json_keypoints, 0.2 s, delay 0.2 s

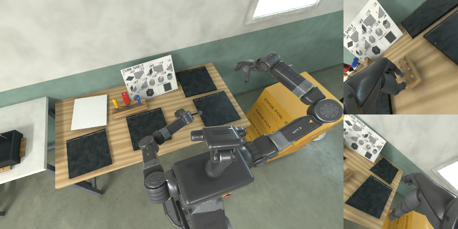R 442 -407 1239, 0 0 -100, 100 0 0, 96, tips 15 -12 123, 21 106 124, 4 106 125, -13 107 122, -28 104 102. L 497 -76 835, 0 0 -100, -100 -4 0, 5, tips 15 -32 124, 15 -62 125, 6 -44 74, -10 -40 66, -21 -39 60. Base. Camera -126 193 2033, 49 -15 -86, -31 -95 -2
{"right": {"points": [441.9, -407.1, 1359.2, 384.1, -407.1, 1239.1, 500.1, -407.1, 1239.3], "thumb": [15.0, -12.0, 123.1], "index": [21.1, 105.6, 124.2], "middle": [4.0, 106.3, 125.3], "ring": [-12.5, 106.7, 121.6], "little": [-28.1, 104.4, 102.2]}, "left": {"points": [497.1, -75.9, 955.4, 484.6, -76.4, 835.4, 510.1, -75.5, 835.4], "thumb": [14.5, -32.1, 124.1], "index": [15.4, -61.6, 124.9], "middle": [6.3, -43.6, 74.4], "ring": [-9.7, -39.9, 66.3], "little": [-21.4, -39.1, 59.8]}, "base": [0.0, 0.0, 0.000]}

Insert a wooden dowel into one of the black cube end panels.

{"right": {"points": [441.9, -407.1, 1359.3, 384.1, -406.9, 1239.2, 500.1, -406.9, 1239.4]}, "left": {"points": [497.6, -75.6, 943.1, 485.4, -76.3, 823.0, 511.1, -75.3, 823.1], "thumb": [14.5, -31.9, 124.1], "index": [14.9, -62.2, 125.0], "middle": [6.2, -42.9, 74.3], "ring": [-9.8, -40.0, 66.6], "little": [-20.9, -38.9, 59.7]}, "base": [-0.1, 0.0, 0.000]}
